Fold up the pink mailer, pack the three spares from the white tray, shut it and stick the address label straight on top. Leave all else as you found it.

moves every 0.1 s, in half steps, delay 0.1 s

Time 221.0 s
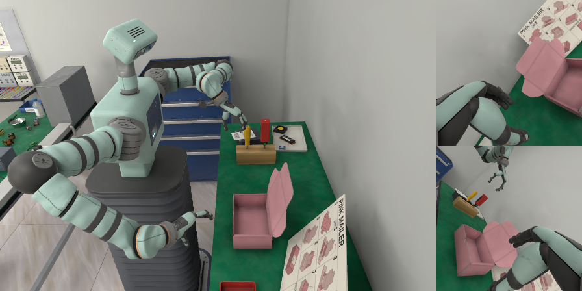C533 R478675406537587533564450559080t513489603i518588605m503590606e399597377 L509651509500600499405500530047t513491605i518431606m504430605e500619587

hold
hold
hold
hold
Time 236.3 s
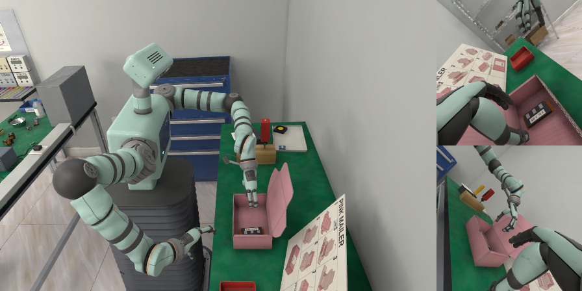C533 R479696408537587534564450559080t513489603i518588605m503590606e417605383 L520695459501600499477501597048t513491605i518431606m503431605e509646553

L486442628502456502500
L485442626502456502500
L485442626502456502500
L487444626502456502500
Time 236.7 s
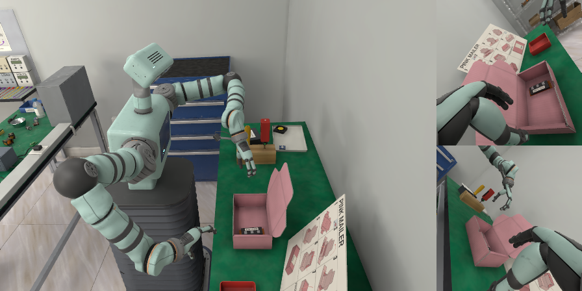C533 R479696408537587534564450559080t513489603i518588605m503590606e417605383 L517681490501600499443501582048t513491605i518431606m503431605e507628584

L492444627502454502500
L498448630503452504500
L504454631503452504500
L513460632502452502500
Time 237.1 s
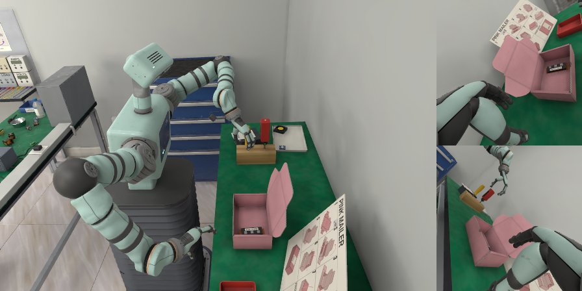C533 R479696408537587534564450559080t513489603i518588605m503590606e417605383 L517672514500600499421501561048t513491605i518431606m503431605e498619601

L519464633502450500500
L525466632502448500500
L529470633502448502500
L531474633502448502500
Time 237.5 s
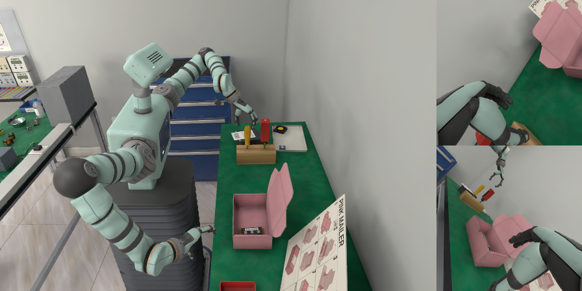C533 R479696408537587534564450559080t513489603i518588605m503590606e417606383 L524664546500600499403500523048t513491605i518431606m503431605e476614623

L533476632502448500500
L537486632502448500500
L543500631502448502500
L548520626502450500500
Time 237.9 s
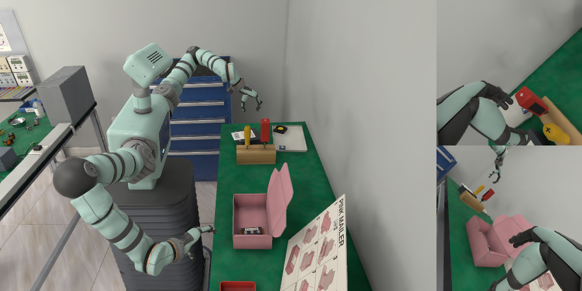C533 R479696408537587534564450559080t513489603i518588605m503590606e417606383 L531661571500600499401500489048t513491605i518431606m503431605e465614629

L553538619502452500500
L556554612502454500500
L559566606502458500500
L560570599502460498500e531520493
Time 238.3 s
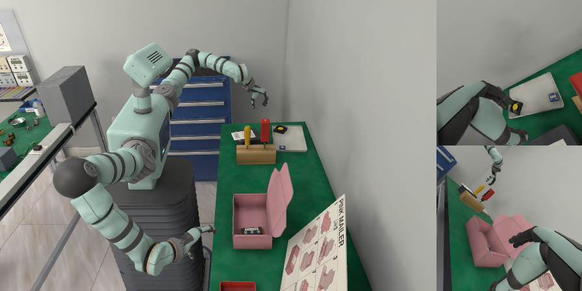C533 R479696408537587534564450559080t513489603i518588605m503590606e417606383 L544671595499600499410499456048t513491605i518431606m503431605e463618631

L559572597504460497500
L559572597504460497500
L559574597502462498500t500503500i500497500m500497500
L561578593502464498500t500508500i500492500m500491500
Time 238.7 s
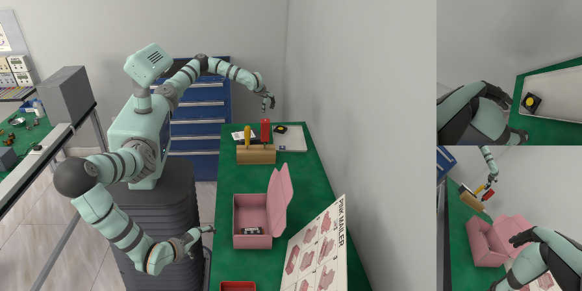C533 R479696408537587534564450559080t513489603i518588605m503590606e417605383 L558687616499600499427498432048t513491605i518430606m503431605e472624629

L565582582504466497500t500513500i500487500m500487500
L572590553504478497500
L573592524502490498500
L546558508
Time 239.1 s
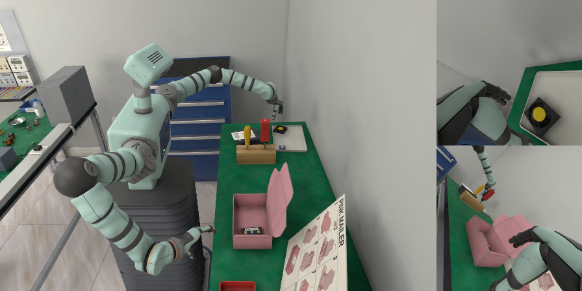C533 R479695408536587534564450559080t513489603i518588605m503590606e417605383 L574706630499600499442498419073t513503605i518418606m503418605e487636620

L513518502
L496500503504500497500
hold
L498504500
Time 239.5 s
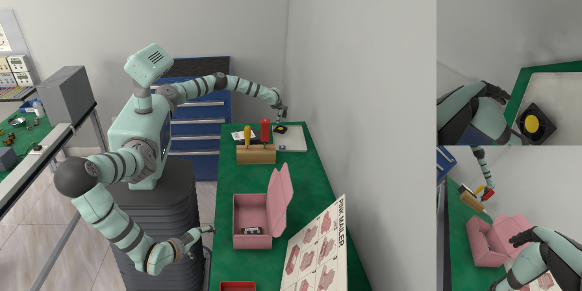C533 R479695408537587534564450559080t513489603i518588605m503590606e417605383 L578711631500600500443500418074t513504605i518417606m503418605e493643614

L501530496
R500498500 L503556493
L501552496
L498538498e511522484
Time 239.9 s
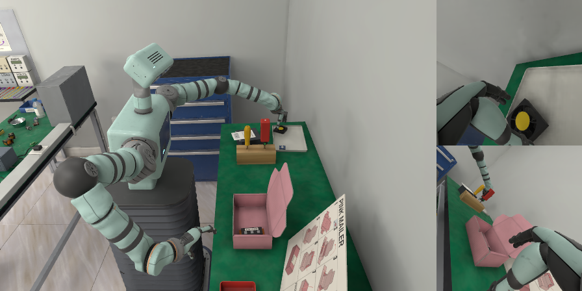C533 R479696408536587534564450559080t513489603i518588605m503590606e417605383 L578720630499600500443500418074t513504605i518417606m503417605e494648612

L496528501
L496522501
L498512500
hold
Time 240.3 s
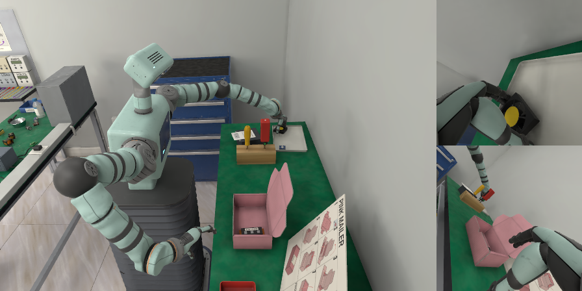C533 R479696408537587534564450559080t513489603i518588605m503590606e417605383 L578726630500600500443500418074t513504605i518417606m503418605e496652609

hold
Lt500497500i500502500m500502500
Lt500492500i500508500m500508500
Lt500488500i500511500m500511500
Li500509500m500505500
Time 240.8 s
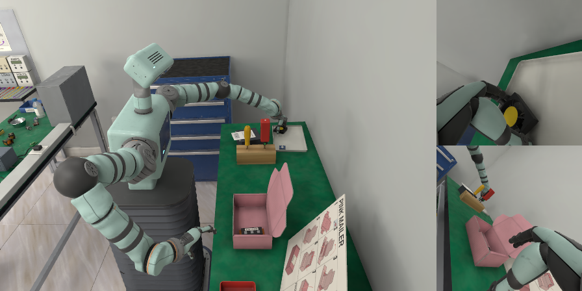C533 R479696408536587534564450559080t513489603i518588605m503590606e417605383 L578727630500600500443500418060t513497605i518424606m503425605e496653609

Lt500496500i500503500m500504500
Lt500497500i500501500m500502500
Lt500488500i500506500m500505499
Lt501479499i500512500m500507499
Lt501477498i500513499m500508499
Lt501477497i500514499m500509499
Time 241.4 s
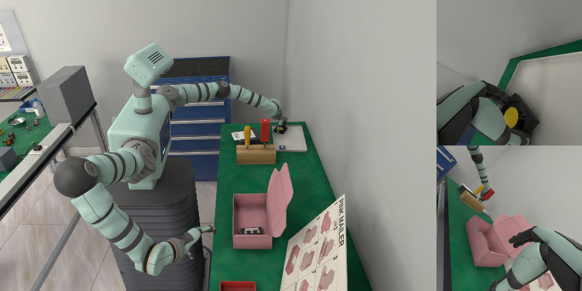C533 R479696408536587534564450559080t513489603i518588605m503590606e417605383 L578727630500600500443500418055t513495605i518427606m503427605e496653609

Lt501478497
hold
Li499514499
hold
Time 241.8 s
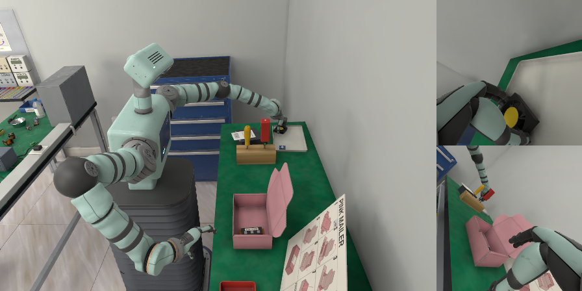C533 R479696408536587534564450559080t513489603i518588605m503590606e417605383 L578727630500600500443500418054t513494605i518427606m503427605e496653609

hold
hold
L498498498
hold
hold
